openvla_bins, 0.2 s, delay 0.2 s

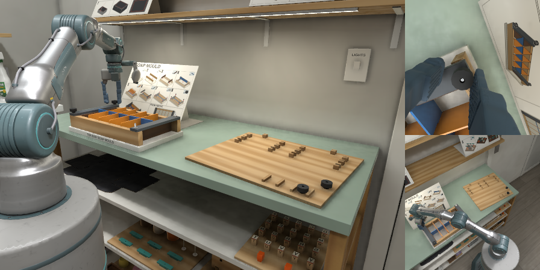R -400 -159 1350, 0 95 30, 97 -7 23, 38. Base. Camera 359, 1 -95 -30

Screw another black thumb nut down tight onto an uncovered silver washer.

127 127 132 128 67 109 108 128 128 128
